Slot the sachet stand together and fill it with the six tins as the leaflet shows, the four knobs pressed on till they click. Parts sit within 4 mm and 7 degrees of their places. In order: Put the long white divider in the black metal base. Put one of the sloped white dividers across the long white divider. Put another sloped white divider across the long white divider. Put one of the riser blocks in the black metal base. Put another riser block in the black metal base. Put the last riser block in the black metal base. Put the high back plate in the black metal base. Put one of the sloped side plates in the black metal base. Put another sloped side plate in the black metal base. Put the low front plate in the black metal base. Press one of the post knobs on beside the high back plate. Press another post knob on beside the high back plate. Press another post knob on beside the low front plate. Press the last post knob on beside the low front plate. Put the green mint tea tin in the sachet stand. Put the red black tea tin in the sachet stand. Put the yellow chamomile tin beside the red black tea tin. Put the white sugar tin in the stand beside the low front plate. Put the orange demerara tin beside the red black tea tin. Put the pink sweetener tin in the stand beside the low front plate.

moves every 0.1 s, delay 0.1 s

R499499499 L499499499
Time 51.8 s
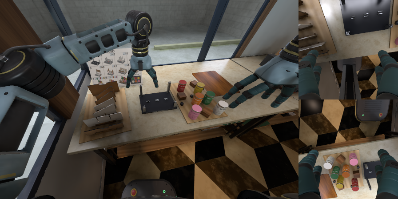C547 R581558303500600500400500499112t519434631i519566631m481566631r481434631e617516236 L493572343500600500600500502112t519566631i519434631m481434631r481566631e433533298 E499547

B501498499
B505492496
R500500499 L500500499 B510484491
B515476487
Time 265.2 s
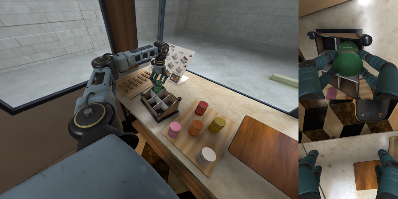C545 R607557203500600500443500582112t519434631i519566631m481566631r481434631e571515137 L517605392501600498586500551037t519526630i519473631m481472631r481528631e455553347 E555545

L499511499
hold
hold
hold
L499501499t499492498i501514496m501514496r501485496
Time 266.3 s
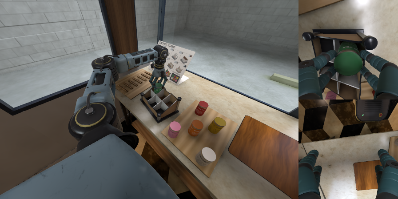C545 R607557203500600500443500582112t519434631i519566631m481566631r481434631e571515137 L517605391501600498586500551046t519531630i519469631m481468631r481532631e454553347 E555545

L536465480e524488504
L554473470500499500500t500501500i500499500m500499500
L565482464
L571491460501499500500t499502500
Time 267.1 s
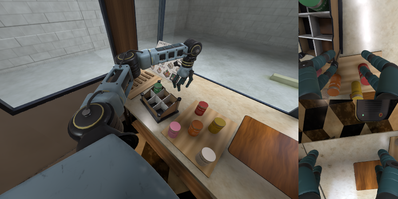C545 R607558203500600500443500582112t519434631i519566631m481566631r481434631e570515137 L556596370500600499585501553049t518533631i519468631m481467631r481533631e484550347 E555545

L570523461501499499500
L566526464t500501500
L559526467501499499500
L543526475
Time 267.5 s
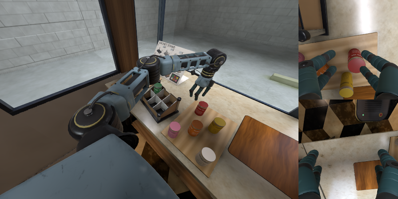C545 R607558203500600500443500582112t519434631i519566631m481566631r481434631e570515137 L579604358499600499584501554049t518533631i519468631m481467631r481533631e504552340 E555545

L527525484
L512518493
hold
L500503500
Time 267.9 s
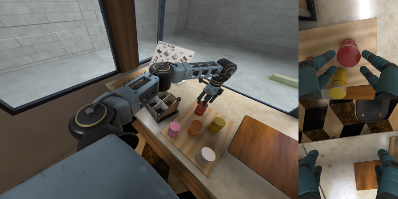C545 R607558203500600500443500582112t519434631i519566631m481566631r481434631e570515137 L586611354500600500584500554050t518534631i519468631m481467631r481533631e511555335 E555545

hold
hold
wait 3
L498500501
hold
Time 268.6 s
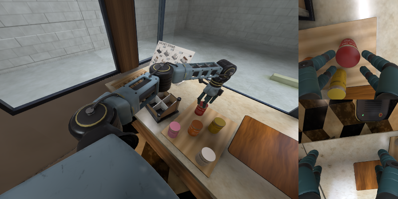C545 R607558203500600500443500582112t519434631i519566631m481566631r481434631e570515137 L586611354500600500584500554050t518534631i519468631m481467631r481533631e511555335 E555545

hold
L498499500
hold
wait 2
L498511500t500505500i500494500m500495500r500505500
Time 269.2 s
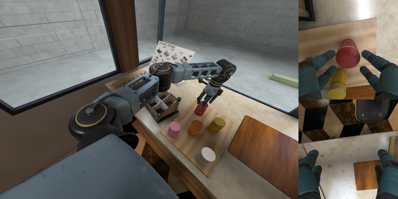C545 R607558203500600500443500582112t519434631i519566631m481566631r481434631e570515137 L586611354500600500584500554050t518534631i519468631m481467631r481533631e511555335 E555545

L498521500
L498520499
L498511499t500501500
hold
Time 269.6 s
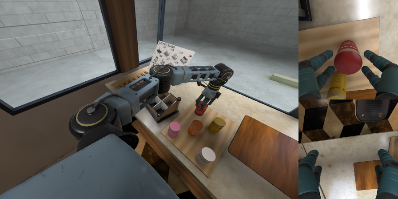C545 R607558203500600500443500582112t519434631i519566631m481566631r481434631e570515137 L586617354500600500584500554060t518538631i519462631m481463631r481537631e511558335 E555545

hold
hold
hold
Lt500488500i500512501m500512501r500488501
hold
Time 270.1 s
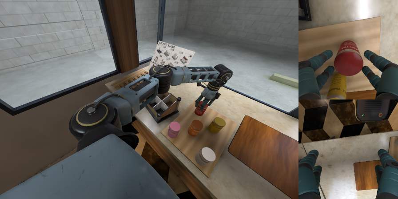C545 R607558203500600500443500582112t519434631i519566631m481566631r481434631e570515137 L585617354500600500584500554059t518538631i519462631m481463631r481537631e511558335 E555545

Lt500499500i500502500m500502500r500498500
Lt500496499i500508498m500508498r500492498
Lt500491497i500515496m500515496r500485496
Lt500485496i500522494m500522494r500478494
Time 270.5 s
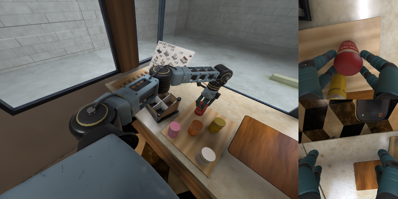C545 R607558203500600500443500582112t519434631i519566631m481566631r481434631e570515137 L585617354500600500584500554042t518530631i519471631m481471631r481529631e511558335 E555545

hold
hold
hold
hold
L498485500
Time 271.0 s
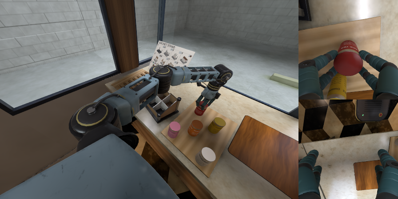C545 R607558203500600500443500582112t519434631i519566631m481566631r481434631e570515137 L585617354500600500584500554039t519528630i519473631m481473631r481527631e511558335 E555545

L494469502
L480453507
L465443512e467472519
L450439518e456471523
